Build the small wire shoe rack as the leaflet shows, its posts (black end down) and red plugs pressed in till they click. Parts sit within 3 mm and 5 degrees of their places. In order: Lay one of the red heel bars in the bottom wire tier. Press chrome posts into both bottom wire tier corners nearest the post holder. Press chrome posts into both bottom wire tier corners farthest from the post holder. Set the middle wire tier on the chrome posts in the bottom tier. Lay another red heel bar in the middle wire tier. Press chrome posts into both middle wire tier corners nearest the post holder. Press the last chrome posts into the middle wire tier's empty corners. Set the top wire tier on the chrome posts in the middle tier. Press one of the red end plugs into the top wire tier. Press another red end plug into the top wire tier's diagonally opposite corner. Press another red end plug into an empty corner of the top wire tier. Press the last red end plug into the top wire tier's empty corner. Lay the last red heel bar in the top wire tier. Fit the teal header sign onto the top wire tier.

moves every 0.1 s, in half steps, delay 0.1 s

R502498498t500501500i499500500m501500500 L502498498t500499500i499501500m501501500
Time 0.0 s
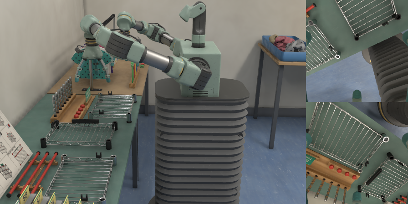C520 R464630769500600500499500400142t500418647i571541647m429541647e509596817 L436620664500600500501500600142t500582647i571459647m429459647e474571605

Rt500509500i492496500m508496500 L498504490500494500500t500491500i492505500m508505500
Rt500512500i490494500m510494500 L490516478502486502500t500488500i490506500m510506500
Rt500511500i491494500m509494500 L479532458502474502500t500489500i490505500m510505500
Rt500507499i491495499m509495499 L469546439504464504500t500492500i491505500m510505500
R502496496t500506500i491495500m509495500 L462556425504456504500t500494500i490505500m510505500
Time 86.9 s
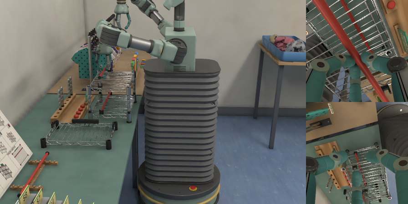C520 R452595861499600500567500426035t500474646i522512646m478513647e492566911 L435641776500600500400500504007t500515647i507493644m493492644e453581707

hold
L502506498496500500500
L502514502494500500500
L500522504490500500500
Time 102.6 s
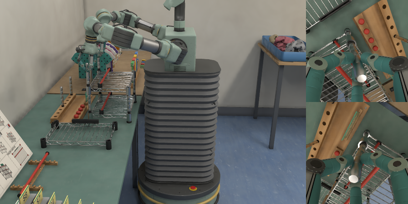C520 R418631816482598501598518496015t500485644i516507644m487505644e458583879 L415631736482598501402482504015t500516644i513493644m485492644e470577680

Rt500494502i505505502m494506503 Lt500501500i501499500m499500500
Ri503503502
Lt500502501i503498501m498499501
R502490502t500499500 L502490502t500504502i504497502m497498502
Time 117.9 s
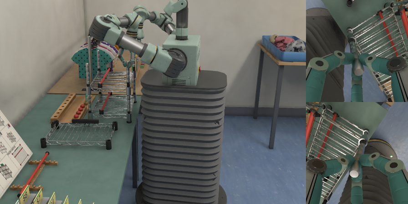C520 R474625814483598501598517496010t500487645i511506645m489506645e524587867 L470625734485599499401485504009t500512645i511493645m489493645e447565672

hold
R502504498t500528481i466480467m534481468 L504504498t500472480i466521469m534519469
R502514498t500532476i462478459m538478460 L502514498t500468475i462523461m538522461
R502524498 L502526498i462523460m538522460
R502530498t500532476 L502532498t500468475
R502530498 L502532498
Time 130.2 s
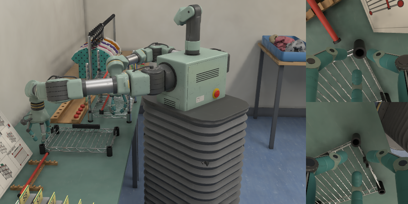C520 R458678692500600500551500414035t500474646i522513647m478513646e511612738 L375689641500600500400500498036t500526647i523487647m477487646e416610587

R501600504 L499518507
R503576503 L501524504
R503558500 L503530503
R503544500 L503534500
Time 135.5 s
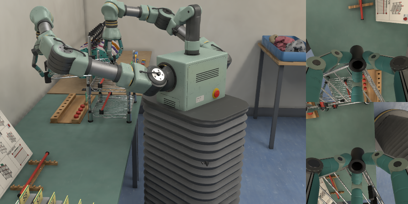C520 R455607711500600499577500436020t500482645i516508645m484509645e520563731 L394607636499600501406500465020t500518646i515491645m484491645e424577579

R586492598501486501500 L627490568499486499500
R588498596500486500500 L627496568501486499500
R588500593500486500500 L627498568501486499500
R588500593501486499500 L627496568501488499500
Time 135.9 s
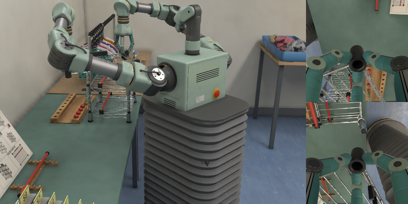C520 R468605727499600500582500443020t500482645i516508645m484509645e534561744 L414605647499600500410499457020t500519646i515492645m484491645e424574583

R588500593500486500500 L627496568501488499500
R588500593500486500500 L627496571501488499500
R588500593500488500500t500522487i471487480m526484482 L627496571501486499500i476518482m528515480
R588500593500488500500 L627498571501486499500
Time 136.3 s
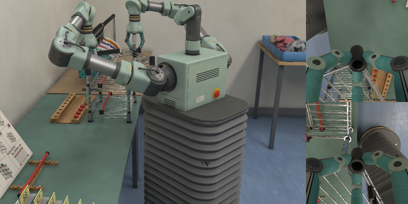C520 R483605745499600500587500451020t500482645i516508645m484509645e552561756 L436606660499600500413499450020t500519646i515492645m484491645e421574597

R586500592501486499500 L627496571501486499500
R586500592500486500500 L627498571501486499500
R585500590500486500500 L629496572501486499500
R588500590500488500500 L629498572501486499500
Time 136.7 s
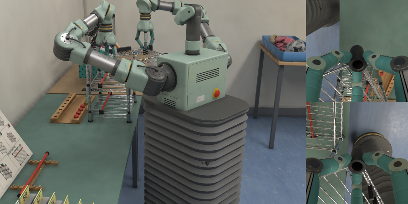C520 R495605758499600500590500457020t500482645i516509645m484509645e563561760 L454606670499600500417499444020t500519646i515492645m484491645e420573612

R586500589501488499500 L629496572501486499500
R586500589501486499500 L629498572501486499500
R585500588500486500500 L629498572501488499500
R585500588500486500500 L629498572500488500500
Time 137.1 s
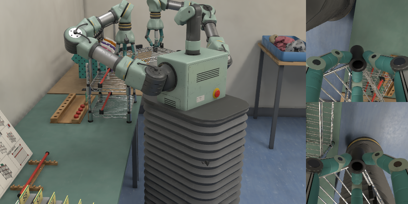C520 R510605775500600500594500465020t500482645i516509645m484509645e578562763 L477606683500600500423500437020t500519646i515492645m484491645e427572642

R584500586500488500500 L629496572500486500500
R583500586501488499500 L626496572501486499500i477519483
R581498583501488499500 L624496571501486499500
R578498578501488499500 L617498566501488499500
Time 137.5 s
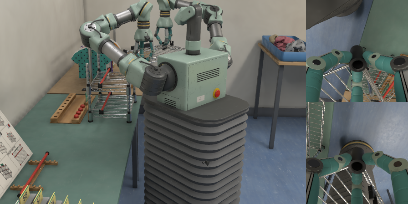C520 R523605790499600500596500473020t500482645i516509645m484509645e587563764 L498606696500600499428499430020t500519646i515492645m484491645e441570664

R565498565500490500500 L599498556503490500500
R550500549500492500500 L576498542503492500500
R530500527 L545498523
R513498510501498499500
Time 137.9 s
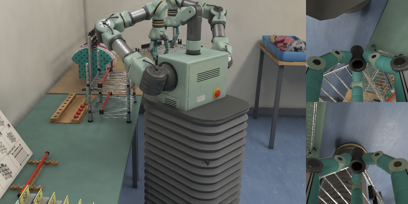C520 R532605799499600499598501478020t500482645i516509645m484509645e591563764 L512606704499600500432499427020t500519646i515492645m484491645e453569675

L504496499
hold
hold
R503498497
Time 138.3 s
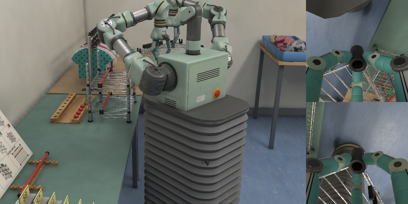C520 R532605800500600500598500478020t500482645i516509645m484509645e591563764 L512606705500600500432500426020t500519646i515492645m484491645e453569675

hold
hold
R500498494 L497498494
R499498493
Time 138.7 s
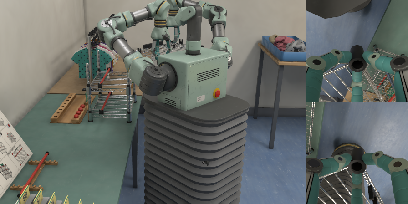C520 R533606800500600500598500478020t500482645i516509645m484509645e592564764 L513606705500600500432500426020t500518646i515492645m484491645e453569675

hold
L500498494
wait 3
Lt499475485m527516480 B501499502
B503494510
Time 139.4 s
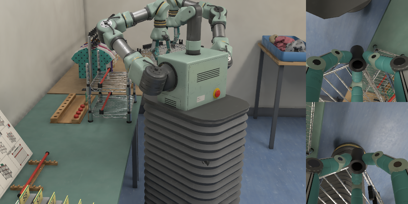C520 R533606800500600500598500478020t500482645i515509645m484509645e592564764 L512606704500600500432500426020t500518646i515492645m484491645e453569675

L500496497500502500500 B507487521
B512479534
B517473545
B522467556
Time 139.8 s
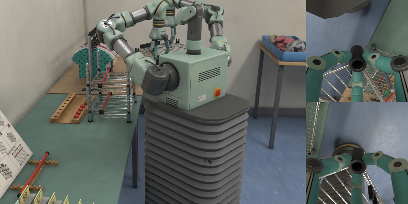C520 R524606804500600500599500485020t500482645i515509645m484509645e583564775 L510606707500600500437500422020t500518646i515492645m484491645e453569675

B525462565
B528457572
B530455577
B532453581
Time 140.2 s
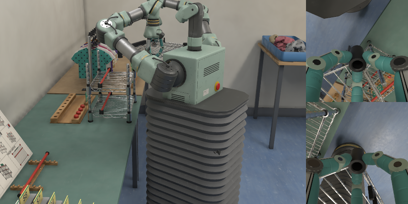C520 R497606815500600500600500504020t500482645i515509645m484509645e559564799 L502606718500600500453500412020t500518646i515492645m484491645e452569674

B532452583
B532451583
B531453581
B530455577
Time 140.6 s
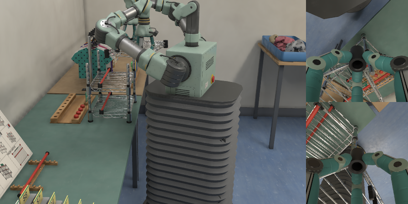C520 R462606821500600500596500527020t500482645i515509645m484509645e527564819 L489606728500600500475500403020t500518646i515492645m484491645e451569673

B528459571
B524463563
B520468554
B516474544
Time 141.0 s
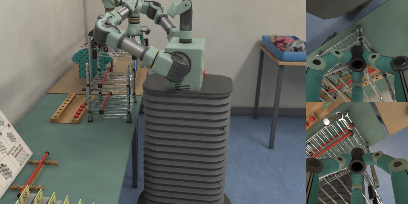C520 R432606819500600500589500545020t500482645i515509645m484509645e498564830 L477606733500600500494500400020t500518646i515492645m484491645e450569672

B512481533
B507488520
hold
hold
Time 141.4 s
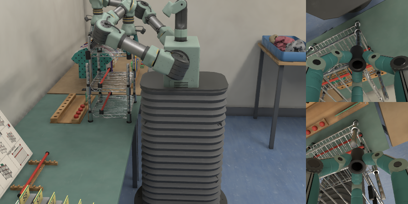C520 R420606817500600500585500553020t500482645i515509645m484509645e487564832 L472606734500600500502500400020t500518646i515492645m484491645e450569672

hold
hold
hold
hold
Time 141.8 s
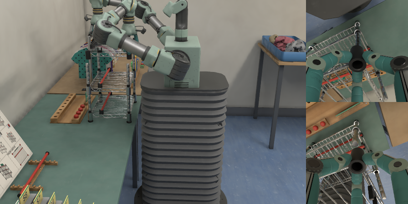C520 R421606816500600500585500553020t500482645i515509645m484509645e488564832 L473606734500600500502500400020t500518646i515492645m484491645e450569672

R498504498 L498504498
R496512496500500500500 L498512496500500500500
R492520494t501521488i470487480m526483481 L496520496
R490524494 L494522498
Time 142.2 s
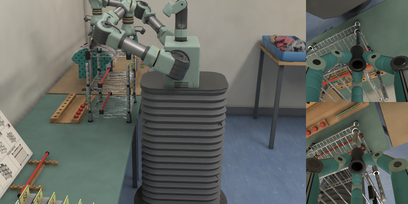C520 R420607817500600500585500553020t500482645i515509645m484509645e487565832 L472608734500600500502500400020t500518646i515492645m484491645e450571672

R492524496500500500500 L496522498
R498522496 L498522498500500500500
R502520498 L502520498
R504518498 L504518498
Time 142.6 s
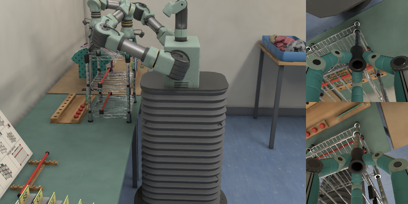C520 R418612816501600500585500553020t500482645i515509645m484509645e486567833 L470612734500600499503499400020t500518646i515492645m484491645e448574672

L504512498
hold
R502498498
hold
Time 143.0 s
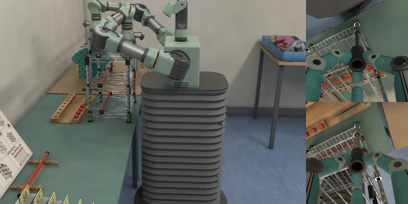C520 R418615816500600500585500553020t500482645i515509645m483509645e486569834 L470614734500600499503499400020t500518646i515492645m484491645e448575672

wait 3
R502494496
hold
hold
R502500496 L504504498
R502506496 L502510498
R504510498 L502514498
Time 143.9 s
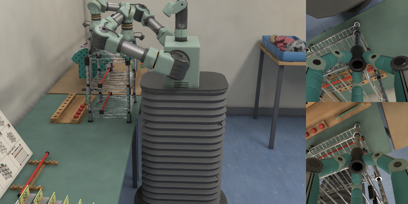C520 R418615816500600500585500553020t500482645i515509645m483509645e485569834 L471615734500600499503499400020t500518646i515492645m484491645e447576672

R504510498 L502512498
L504508498
R502502496500500500500t501516491i477490486m521487487 L504504498500500500500t500480490i482514488m522513486
R502498496t500506497i492496496m508495496 Lt500493497i494505497m508505496
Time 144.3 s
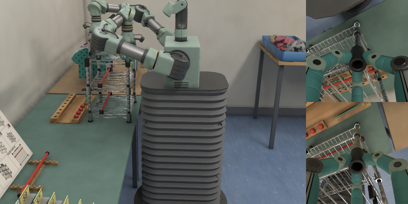C520 R418617816500600500585500553020t500482645i515509645m483509645e486570835 L471617734500600499503499400020t500518646i515492645m484491645e447577672

R502496496t500499500i501500500m499500500 L502498498t500501500i501500500m499500500
R502494498t500498500i501501500m499501500 L502496498t500502500i502499500m498499500
R502494498t500497500i502501500m498501500 Lt500503500i502499500m498499500
R502494498t500497500m498501500 Lt500503500i503498500m497498500
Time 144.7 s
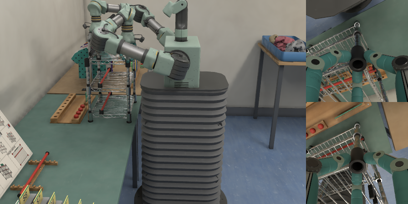C520 R418617816501600500585500553025t500480645i518510646m481511646e485570835 L471617734500600499503499400025t500521646i517491646m482490646e447577672

Rt500498500i501501500
Li503499500
Rt500498501i503502500m499501500 Lt500501500i502498500
Rt500497501m498501500 Lt500502500i502498501m499499501
hold
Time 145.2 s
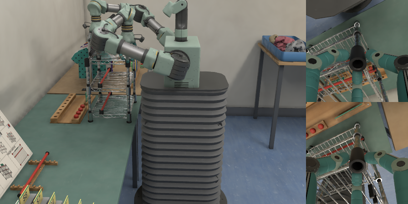C520 R418617816501600500585500553031t500477646i520512646m479512646e485570834 L471617734500600499503499400032t500524646i521488646m479488646e447577672

R504486498i502501501 L502486498i502499501m499499501
R504468498t500499501 L502468498
R502458498m499501501 L502438498t500501500m499499500
R502462496 L504410496502502500500
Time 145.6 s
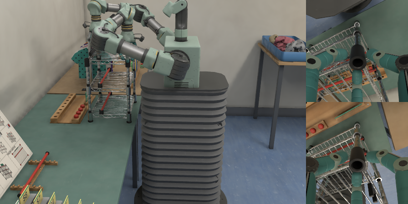C520 R418614816501600499585500553035t500475647i522513647m478512646e485568833 L470614734500600499503499400035t500526647i522487647m478487647e448574672

R504472496 L502416476502506500500
R504480498 L497456438502510500500
R504482498 L493510402502512500500
R502482496 L488550380504512500500
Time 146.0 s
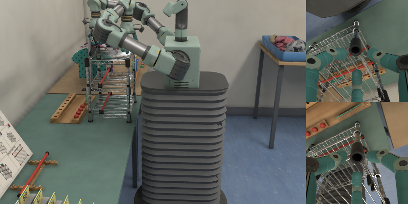C520 R418610817500600499585500553036t500474647i522513647m477513647e485566832 L470604730500600500500500400037t500527647i522487647m477487647e450568664

R502480494 L488570372504512500500
R502478496 L488578372504512500500e486580372
R504478500 L490580374502512502500e498578368
R506478500 L490580376502512502500e510580364
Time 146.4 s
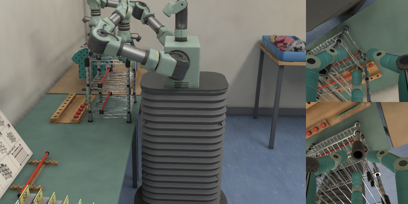C520 R418607816501600500585500553036t500474647i522513647m477513647e486564831 L468615709500600503493503400037t500527647i522487647m477487647e447580643

R506478500 L490580374502512502500
R506478498 L490580372502512500500
R506476496 L490580372502512500500
R506478496 L490580372502512500500
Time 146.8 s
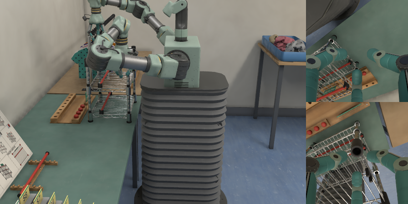C520 R419604816501600499585500553036t500474647i522513647m477513647e486562830 L466628689500600504486504401037t500527647i522487647m477487647e453592619

R506478498 L490580374500512500500
R506480498 L490578374502512500500
R504480500 L490578374502512500500
R504482500 L490578374502512502500
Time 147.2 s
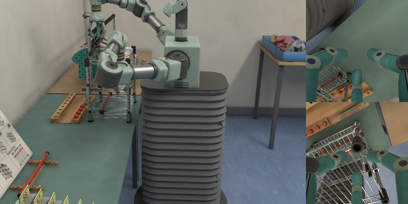C520 R419601816500600500585500553036t500474647i522513647m477513647e486561829 L464640671500600505480505402037t500527647i522487647m477487647e464600601

R504484500 L490580372502512502500
R506484500 L490580374502512502500
R506484500 L490580374502512500500
R504486500 L490580374500512502500
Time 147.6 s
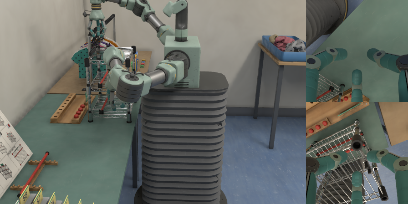C520 R419599816501600500585500553036t500474647i522513647m477513647e486559828 L462653651500600507473507404037t500527647i522487647m477487647e487607582

R504488500 L488580374500512502500
R504488500 L488580374500512502500
R504488500 L488578374502514502500
R504490500 L490578374502512502500
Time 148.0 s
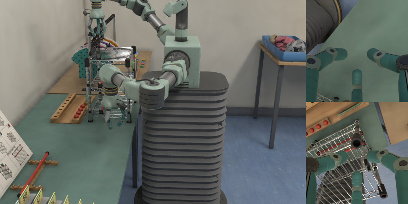C520 R420597816501600500585500553036t500474647i522513647m477513647e486558827 L460669628501600509466508406037t500527647i522487647m477487647e511610573

R504492500 L490578376502512502500
R504492502 L490576380502512502500
R504492502 L491568392500510502500
R502492502 L493554414500508502500
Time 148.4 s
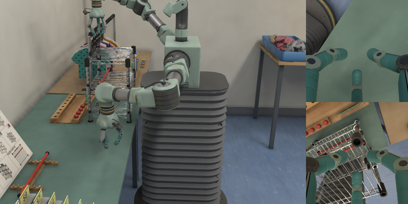C520 R420595816501600500585500553036t500474647i522513647m477513647e487557827 L458682608501599511459510409037t500527647i522487647m477487647e520610571

L497534442500506500500
L500518468
R504498502
hold
